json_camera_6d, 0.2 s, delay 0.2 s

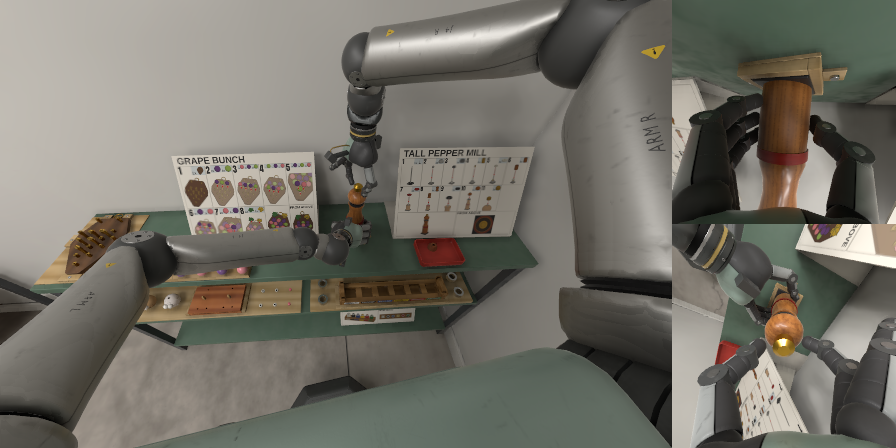R 62 -108 629, 0 65 76, -54 -64 55, 41, tips 0 -30 145, 23 101 131, 0 29 147, -23 102 129. L 61 8 755, 29 -23 93, -94 -24 23, 52, tips 0 36 145, 23 -31 146, 0 -34 146, -23 -31 146. Base. Camera 635, 0 -65 -76
{"right": {"position": [0.062, -0.108, 0.629], "rotation": [-0.844, 0.409, -0.349, -0.537, -0.637, 0.553], "gripper": 0.041, "thumb": [0.000, -0.030, 0.145], "index": [0.023, 0.101, 0.131], "middle": [0.000, 0.029, 0.147], "ring": [-0.023, 0.102, 0.129]}, "left": {"position": [0.061, 0.008, 0.755], "rotation": [-0.173, 0.943, 0.284, -0.941, -0.243, 0.235], "gripper": 0.052, "thumb": [0.000, 0.036, 0.145], "index": [0.023, -0.031, 0.146], "middle": [0.000, -0.034, 0.146], "ring": [-0.023, -0.031, 0.146]}, "base": [0.000, 0.000, 0.000]}

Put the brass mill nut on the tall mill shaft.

{"right": {"position": [0.062, -0.108, 0.629], "rotation": [-0.133, 0.752, -0.645, -0.991, -0.099, 0.089], "gripper": 0.041, "thumb": [0.000, -0.030, 0.145], "index": [0.023, 0.103, 0.129], "middle": [0.000, 0.029, 0.147], "ring": [-0.023, 0.102, 0.130]}, "left": {"position": [0.061, 0.011, 0.758], "rotation": [-0.182, 0.942, 0.283, -0.941, -0.251, 0.228], "gripper": 0.036, "thumb": [0.000, 0.008, 0.137], "index": [0.023, -0.019, 0.144], "middle": [0.000, -0.017, 0.142], "ring": [-0.023, -0.017, 0.143]}, "base": [0.000, 0.000, 0.000]}
